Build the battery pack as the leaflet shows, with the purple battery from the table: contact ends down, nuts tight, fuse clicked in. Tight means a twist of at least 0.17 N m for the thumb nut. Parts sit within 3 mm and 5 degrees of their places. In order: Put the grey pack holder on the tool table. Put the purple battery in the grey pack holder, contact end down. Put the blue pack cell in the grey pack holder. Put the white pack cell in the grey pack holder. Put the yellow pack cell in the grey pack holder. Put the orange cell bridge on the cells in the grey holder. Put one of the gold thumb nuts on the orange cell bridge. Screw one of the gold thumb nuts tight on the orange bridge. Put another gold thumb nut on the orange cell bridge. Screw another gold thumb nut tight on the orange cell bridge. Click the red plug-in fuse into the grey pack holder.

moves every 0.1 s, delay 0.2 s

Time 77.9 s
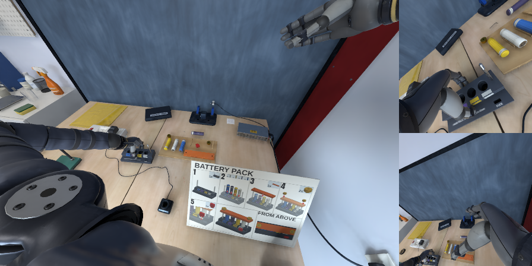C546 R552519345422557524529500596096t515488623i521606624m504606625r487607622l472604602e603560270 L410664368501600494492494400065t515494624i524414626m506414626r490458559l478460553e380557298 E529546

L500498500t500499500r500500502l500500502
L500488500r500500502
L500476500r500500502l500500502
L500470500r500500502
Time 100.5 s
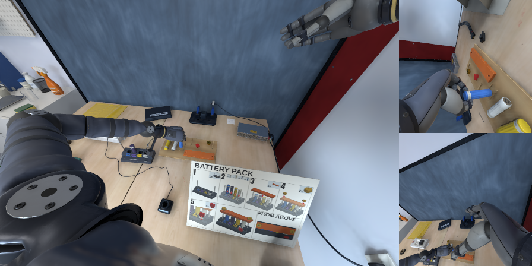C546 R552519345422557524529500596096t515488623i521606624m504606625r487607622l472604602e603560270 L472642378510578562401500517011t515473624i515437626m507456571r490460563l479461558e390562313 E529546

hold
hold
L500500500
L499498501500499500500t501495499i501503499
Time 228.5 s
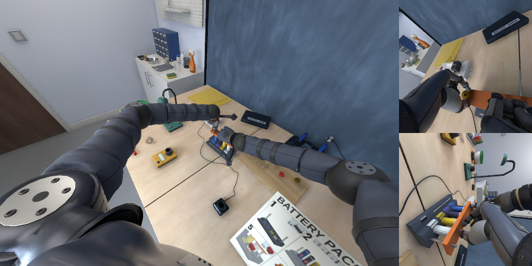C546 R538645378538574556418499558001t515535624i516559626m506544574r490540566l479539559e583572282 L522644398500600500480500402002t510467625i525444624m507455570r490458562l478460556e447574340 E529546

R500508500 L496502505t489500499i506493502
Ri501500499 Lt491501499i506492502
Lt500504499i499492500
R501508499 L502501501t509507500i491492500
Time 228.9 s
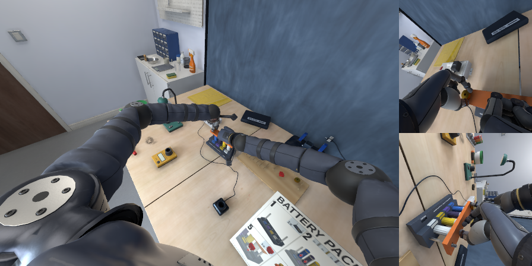C546 R538645378538574556418499558001t515534624i516558626m506544574r490540566l479539559e583572281 L521644398500600500481500402003t500467625i530442625m507455570r490458562l478460556e446574340 E529546

Ri500501500 Lt515508500i486493500
Lt514504500i488497500
L500501501t508498499i493503499
Ri500501501 Lt503491498i498509498
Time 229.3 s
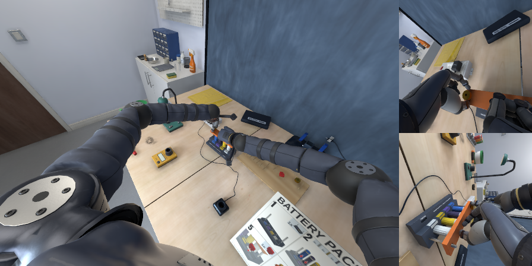C546 R539645378539574555418499558001t514535624i516559625m506544574r490540566l479539559e583572281 L522644399500600500481500402015t511474625i519433626m507455570r490458562l478460556e447574340 E529546

Lt501486497i501513497
Lt498488497i502513497
hold
Lt496489498i503513497
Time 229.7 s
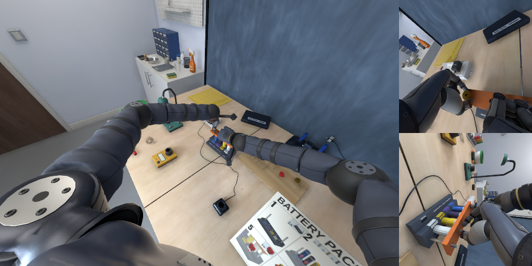C546 R538645378538574556418499558001t515535624i516559625m506544574r490540566l479539559e583572281 L522644399500600500481500402009t516470624i515436625m507455570r490458562l478460556e447574340 E529546

Lt496488498i504513497
Lt495487497i505513496
Lt495486497i505514496
Lt495485497i504514496
Lt495484497i502514496
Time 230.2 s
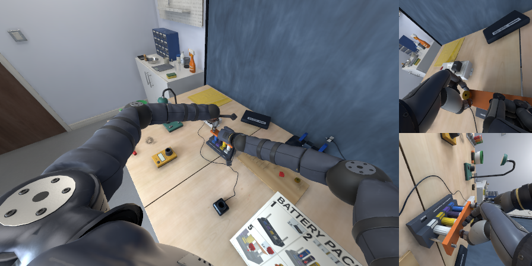C546 R539645378538574556418499558001t515535624i516559626m506544574r490540566l479539559e583572281 L522644398500600500481500402008t514469625i520438626m507455570r490458562l478460556e447574340 E529546

Li500511497
Rt503499501 Lt491497499i504498501
R500508501 L496502505t489499499i506494502
Lt489500499i506493502
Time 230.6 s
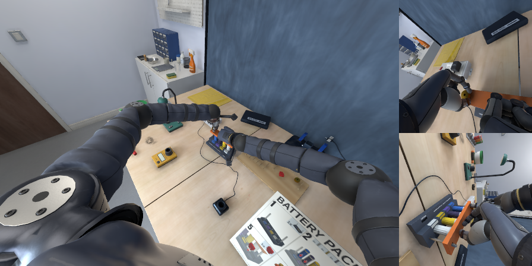C546 R538645378538574556418499558001t515535624i516560626m506544574r490540566l479539559e583572282 L522644398500600500480500402000t510467625i526447624m507455570r490458562l478460556e447574341 E529546

Lt497502499i501493500
Rt503500500 L502501501t506506500i494492500
R501508499 Lt513508500i487492500
Lt515507500i486495500
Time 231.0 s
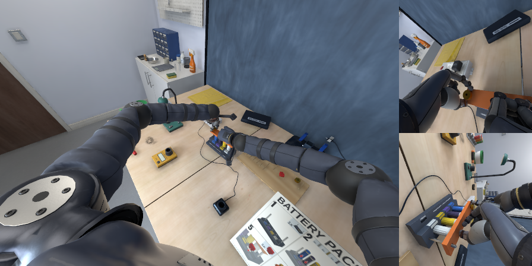C546 R539645378539574555418499558002t514534625i516558625m506544574r490540566l479539559e583572281 L521644399500600500481500402006t500468624i530439625m507455570r490458562l478460556e447574340 E529546

Lt510501499i490500499
Lt505493499i497507499
Lt502487498i501513498
Lt501487497i502514497
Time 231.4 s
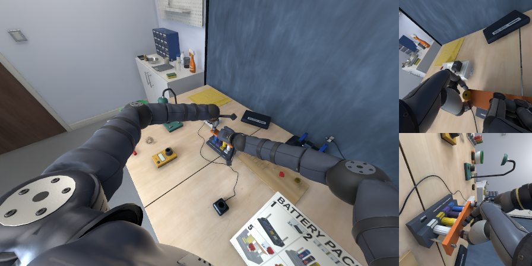C546 R539645378539574555418499558002t514534625i516558625m506544574r490540566l479539559e583572281 L522644399500600500481500402014t515474624i515433625m507455570r490458562l478460556e447574340 E529546

Rt503501499 Lt498489497
Lt497489497i503512497
Lt496488497i504513496
Lt495487497i504513496
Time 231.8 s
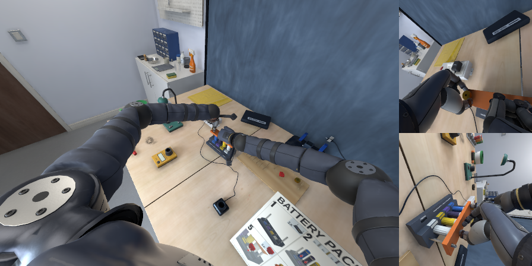C546 R539645378538574556418499558001t515535624i516559625m506544574r490540566l479539559e583572281 L522644399500600500481500402009t515470624i516436625m507455570r490458562l478460556e447574340 E529546

Lt495486497i504513496
Ri500502500 Lt495486497i504514496
L499502502t495485497
Rt502500501 Lt496485497i501513496
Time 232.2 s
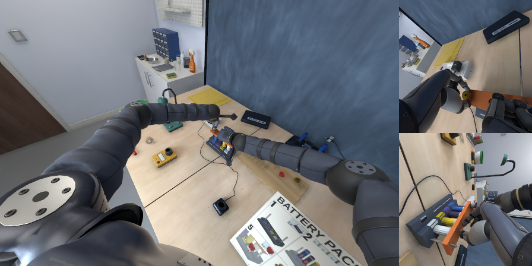C546 R538645378538574556418499558001t515535624i516559625m506544574r490540566l479539559e583572281 L522644398500600500481500402006t512469625i523439625m507455570r490458562l478460556e447574340 E529546

Li499509498
L496502504t496492499i501502500
R499508501i501500501 Lt491497499i504496501
Rt503498501 Lt488500498i506492501
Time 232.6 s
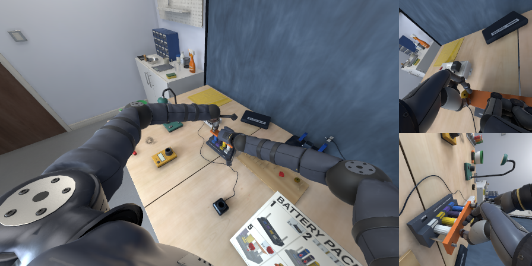C546 R539645378539574555418499558001t515536624i516560625m506544574r490540566l479539559e583572282 L522644398500600500480500402001t510467626i526447624m507455570r490458562l478460556e446574341 E529546

Ri501500500 Lt491501498i503492501
Lt502506499i497491501
R501508499 L502501501t510508500i490492500
Rt503499500i500502501 L502501501t513507500i487494500
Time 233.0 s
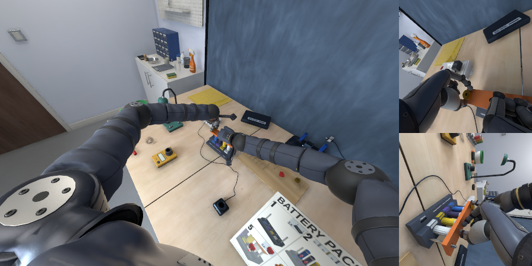C546 R539645378539574555418499558001t514535625i516558625m506544574r490540566l479539559e583572281 L521644398500600500481500402006t500468624i529438625m507455570r490458562l478460556e446574340 E529546

R501507499 Lt499499500i501501500
Lt502500500i498499500m500501503r500501501l500500501
L500501501t506501500i495499500m499501504r500500502l500500502
Lt508503500
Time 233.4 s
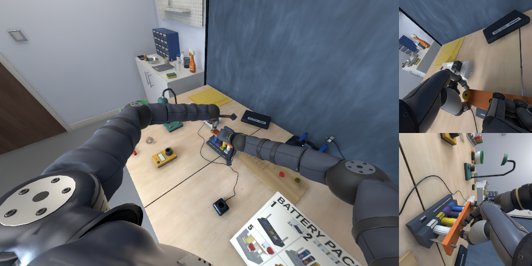C546 R539645378539574555418499558001t515535624i516558625m506544574r490540566l479539559e583572281 L522644398500600500481500402012t507472624i523434625m507456571r490458562l478460556e447574340 E529546

Ri500502501 Lt504503500i497497500m500500502
Lt501510502i500490502m500502510r500500501
Lt500518502i501477502m499490532r500501501
Ri500503500 Lt500529500i506471500m498461547l500501501
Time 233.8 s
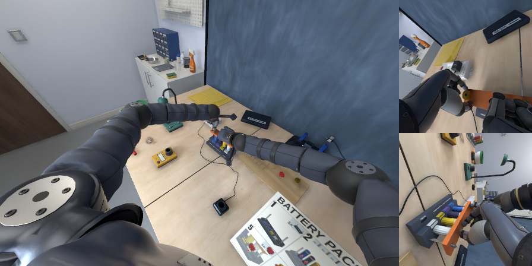C546 R539645378538574555418499558001t515535624i516558626m506544574r490540566l479539559e583572281 L522644398500600500481500402020t515477625i516428626m506457577r490458564l478460558e447574340 E529546

Lt500528497m499440537r500501501l501501502
Li506486497m501450517r500501501
Rt502499500 Li503493498m502469504r500501501
Lm501490499
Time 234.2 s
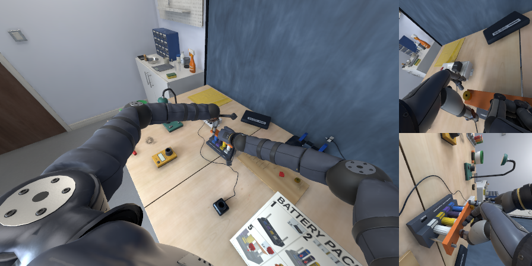C546 R539645378539574555418499558001t515535624i516559625m506544574r490540566l479539559e583572281 L521644399500600500481500402093t515509624i522399626m505404626r490459565l479461559e446574340 E529546

Ri500502501
Lt500492501i500509501m500509500
Lt500489501i500512501m500513500
Lt500486501i500512500m500512500
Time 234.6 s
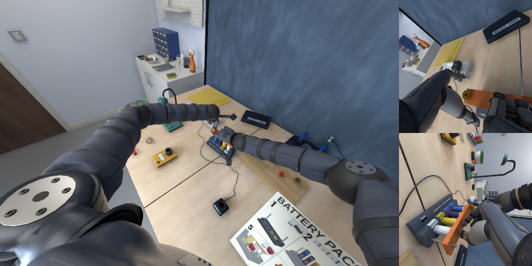C546 R539645378539574555418499558001t515535624i516559625m506544574r490540566l479539559e583572281 L522644398500600500481500402091t515507624i524401626m506400625r490460566l479461560e446574340 E529546

Lt500488500i500510500m500512500
Lt500489500i500511500m500512500
Lt500488500i500512500m500512500
Rt502499501 Lt500488500i500511500m500512500
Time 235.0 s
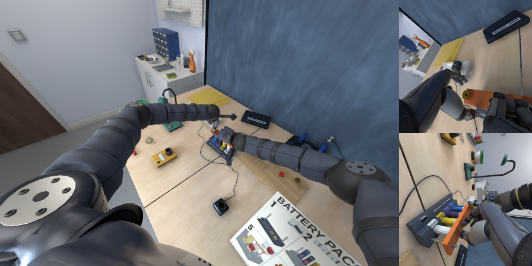C546 R539645378538574555418499558001t515535624i516559625m506544574r490540566l479539559e583572281 L522644398500600500481500402064t515493624i524414626m506414625r490460566l479461560e446574340 E529546

Lt500490500i500512500m500512500
Lt500491500i500505500m500505500
Lt500498500i500506500m500505500
Lt500497500
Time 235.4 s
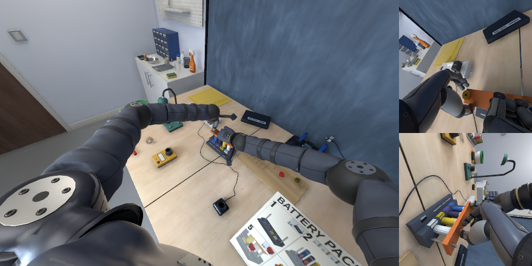C546 R539645378539574555418499558001t515535624i516559626m506544574r490540566l479539559e583572281 L522644399500600500481500402037t515480625i524427626m506428625r490460566l479461560e446574340 E529546

Li500502500m500501500
Lt501490498i500505499m500504499r500500499l500500498
Lt500498500i500501500m500501500r499500500l500501500
L500500501i500499500r500500501
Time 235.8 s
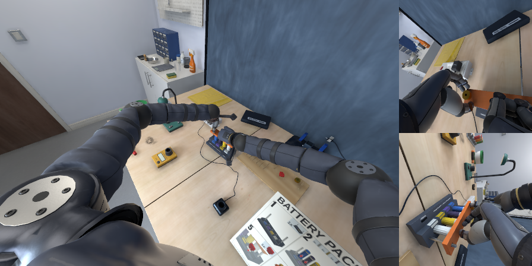C546 R539645378539574555418499558001t515535625i516559626m506544574r490540566l479539559e583572281 L522644398500600500481500402030t515476624i524431625m506430625r490460566l479461559e446574340 E529546

L500499501i500498500r500500501l500500501
Rt502498500 L500499501500500499500
L500502500
hold
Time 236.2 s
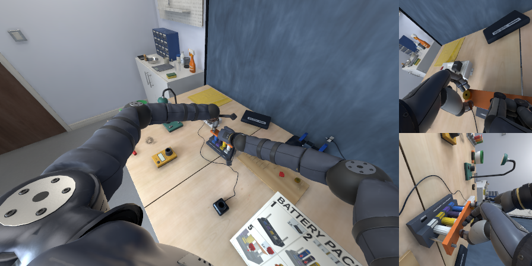C546 R539645378539574555418499558001t515535624i516559626m506544574r490540566l479539559e583572281 L521644398500600500481500402030t515476625i524431625m506431625r490460566l479461560e446574340 E529546

Ri500502501 L500503501
hold
hold
hold
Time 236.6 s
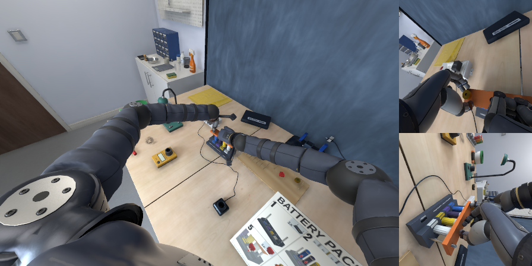C546 R539645378538574555418499558002t515534624i516558626m506544574r490540566l479539559e583572281 L521644398501600500481500402030t515476625i524431625m506431625r490460566l479461560e446575340 E529546

hold
hold
L500501502
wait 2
Rt502500501i500503500
hold
Lt500495500i500504500m500504500
Lt500494500m500505500
Lt500494500i500504500m500505500
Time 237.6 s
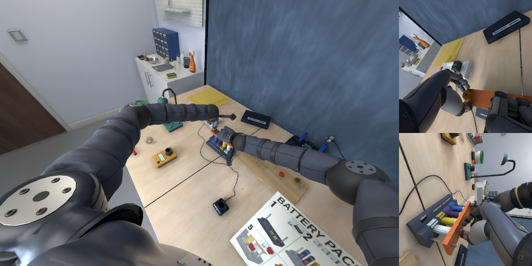C546 R539645378539574555418499558001t514535625i516559625m506544574r490540566l479539559e583572281 L521644399501600500481500402028t515475625i524432625m506432625r490460566l479461560e446575340 E529546

Lt500495500i500505500m500505500
Lt500500499m500502500
Ri500501501 Li500505500m500500499
Rt502499500 Lt501492498i500502499m500504498
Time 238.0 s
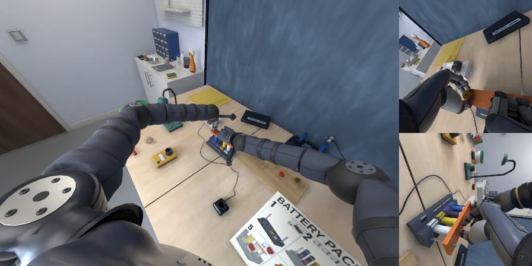C546 R539645378539574555418500558001t514535625i516560625m506544574r490540566l479539559e583572281 L521644399501600500481500402019t515471625i524437626m506436626r490460566l479461560e446575340 E529546

Lt502479494i499507497m500509496r500500498l500500498
Lt502474492i498510497m500512496r500500497l501500497
Li498510497r500500497
L501501501500501500500t501477492r500500497l501499497
L501501501500507501500t501476491i498511496m499513495r500500497
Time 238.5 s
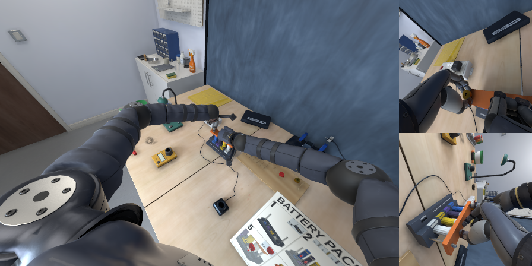C546 R539645378539574555418499558001t515535625i516559626m506544574r490540566l479539559e583572281 L521644399501600500481500402016t516468624i524438625m506437625r490460563l479461557e446575340 E529546

L501501501500515501500r500500497l500500498
L501501501500518500500t501473489i498513495m499514494r500500497l500500498
Rt502499499 L500501501500519500500t501470487i498514494m500514493l500500498
L500501500500519500500t501468486i498515494m500515493r500499497l500499498
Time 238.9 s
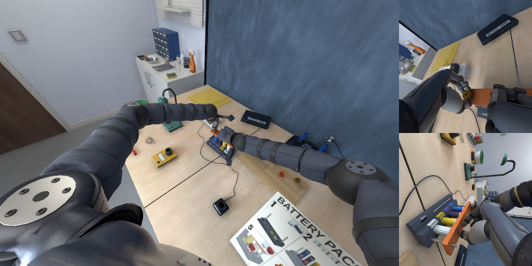C546 R539645378539574555418499558001t515534625i516559626m506544574r490540566l479539559e583572281 L521644398500600500464500407015t517468624i524438625m505438625r490460560l479460554e443574340 E529546

Rt502500500 L501501501500517500500l500499498e495495501
L501501501499511500500t499470487
Lr499499499l500499499
Ri500503500
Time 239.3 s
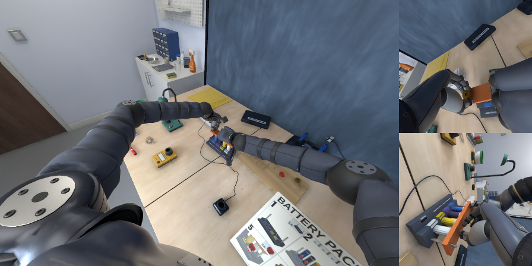C546 R539644378539574555418499558002t515534624i516559626m506544574r490540566l479539559e583572281 L521644398499600500443500418014t519467624i525439625m505438625r490459557l478459552e441572340 E529546

hold
L501501501500501500500t497470487i497513495r500498499
L501501501500508500500
L501501501500515500500
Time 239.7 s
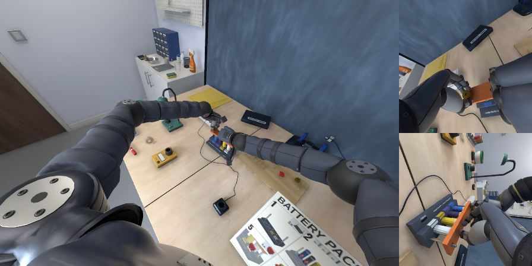C546 R539644378539574555418499558002t515535624i516559625m506544574r490540566l479539559e583572281 L521644398499600500443500418014t518468624i525439625m505438625r490458556l478458551e441572340 E529546

L501501501500518500500
L501501501500519500500
Ri500501501 L501501501500519500500
L501501501500518500500t496470487
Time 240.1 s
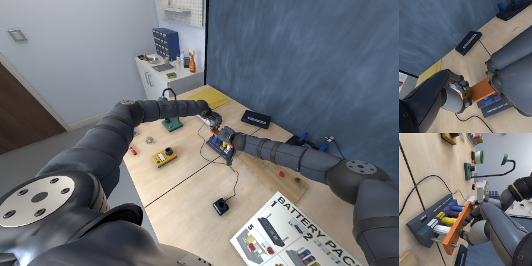C546 R539644378539574555418500558002t515535624i516559625m506544574r490540566l479539559e583572281 L521644398499600500425500434014t518468624i524439625m505438625r490457556l478458551e440573340 E529546

L501501501499511500500
hold
L501501501500501500500
Lt495470487
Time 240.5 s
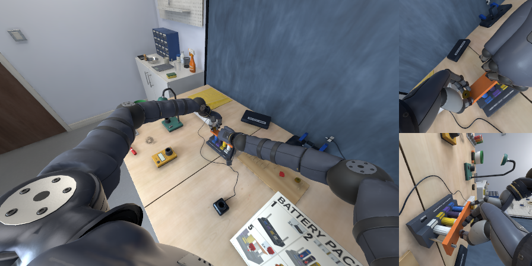C546 R539644378539574555418499558002t515534624i516559626m506544574r490540566l479539559e583572281 L521644398499600500415499447014t518468624i524440625m505438625r490457556l478458551e441574340 E529546

Lt497477491i498510497m500511495
Lt498492498i499503499m500504499
Lt500501500i500499500m500499500
Lt500502500i500498500m500498500
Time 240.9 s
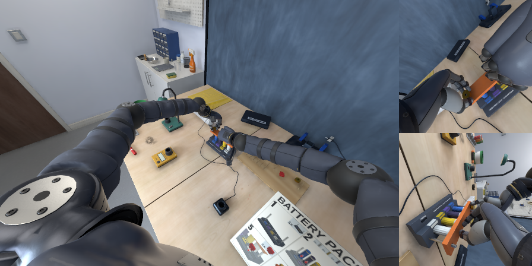C546 R539644378539574555418499558002t515534624i516559626m506544574r490540566l479539559e583572281 L521644398500600500415500447015t518469625i524439625m505438625r490457556l478458551e441574340 E529546

Rt503500501 Lt500502500i500497500m500497500
Lt500503500i500496500m500496500
Ri501502500 Lt499506500i500495500m501494500r500502504l501502502
Rt503500500 Lt498505500m501496500r500501504l501502503
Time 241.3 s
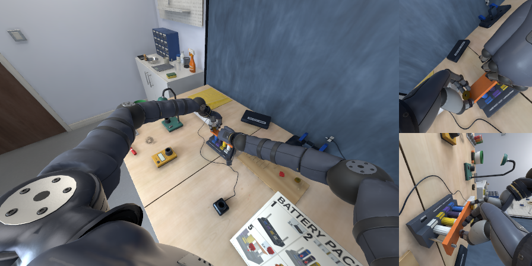C546 R539644378539574555418499558001t515535625i516559626m506544574r490540566l479539559e583572281 L521644398500600500415500448023t518473625i524435625m505434625r490457556l478458551e441574340 E529546

Lt498502500i499497501r500502507l500502506
hold
L500501501500498500500r500500503
Ri500501501 L500501501500488500500t499500500r500500502l501500502
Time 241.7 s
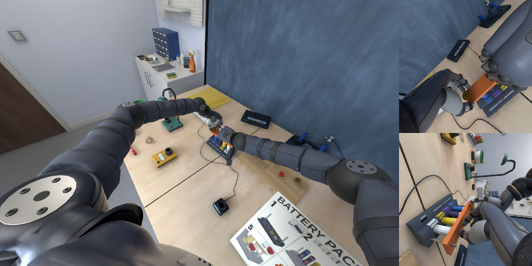C546 R539644378539574555418499558001t515535624i516560625m506544574r490540566l479539559e583572281 L521644398499600500415500448030t516476625i524431626m506431625r490460563l478461557e441574340 E529546

L500501501500477500500r500500502e497499500
L501501500500471500500l501500502e499508498
Rt503499500 L501502500500467500500r500500501l500500501e502519495
L501501501500459500500m501500500e511526494
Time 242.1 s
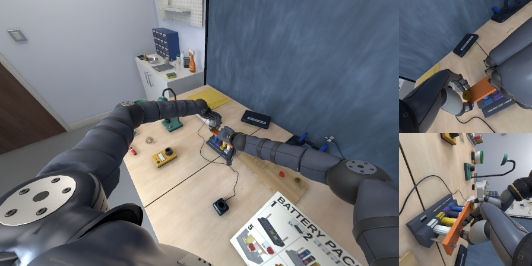C546 R539644378539574555418499558001t515535625i516559626m506544574r490540566l479539559e583572281 L521644398499600500433499426030t515476625i523431626m506431625r490460565l479461559e440575339 E529546

L501501502500456500500
L501500502501472500500
L501501502501490500500
hold
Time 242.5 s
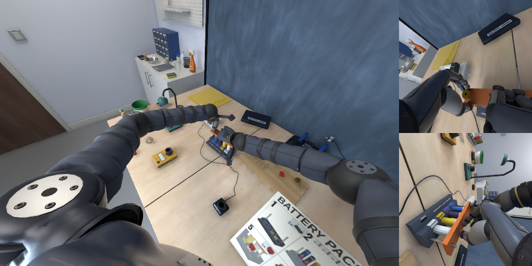C546 R538644378538574556418499558001t515535624i516559626m506544574r490540566l479539559e583572281 L521644398500600500479500402030t515476625i523431626m507431625r490460566l479461560e445583338 E529546

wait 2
Rt502500500
hold
L500502500t500499500
hold
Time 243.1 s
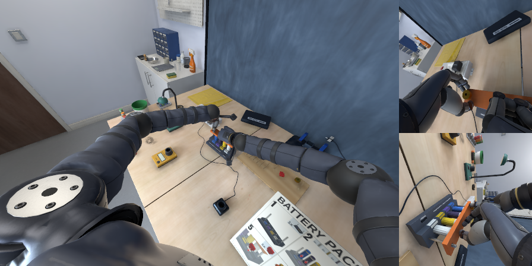C546 R539644378538574556418499558001t515534624i516559626m506544574r490540566l479539559e583572281 L521644398500600501481501402029t515475625i523431626m507431625r490460566l479461560e445583338 E529546

hold
Lt500498500i500502500m500501500
Ri500503500 Lt500494500i500507500m500505500
hold
Lt500494500i500507500m500505500
Rt503500501 Lt500495499i500501499m500500499
Ri500501501 Lt500498499i500504499m500502499
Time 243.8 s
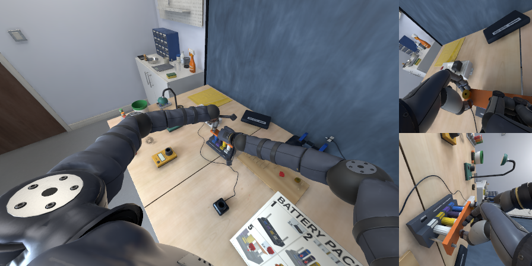C546 R539644378539574555418499558002t515535624i516560625m506544574r490540566l479539559e583572281 L521644398500600501481501402021t515471625i524436626m507434626r490460566l479461560e445583338 E529546

Lt501486496i499510497m499508497r500500499l500500499
L501502501t503475491i498516495m499514495r500500497l501500497
Lt504469486i497519493m499516493
L500501501499505500500i497517493r500500497l501499497
Rt503499500 L500501502499513500500t504470487i496516494m499516493r500500497l501500497
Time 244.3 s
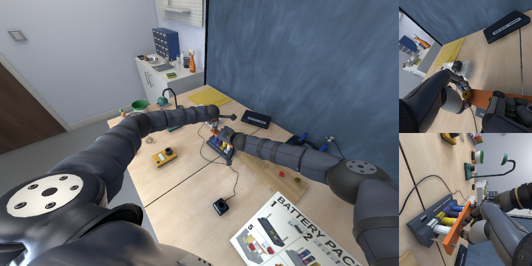C546 R539644378539574555418499558001t514535625i516559626m506544574r490540566l479539559e583572281 L521644398500600501481501402015t515468624i525439626m506436625r490460564l479461558e445583338 E529546

L500501502499517500500l500500498
L500501502500518500500t503470487r500500497l500500498
L500501502500518500500
L501501501500519500500m501513494r500499497l500499498
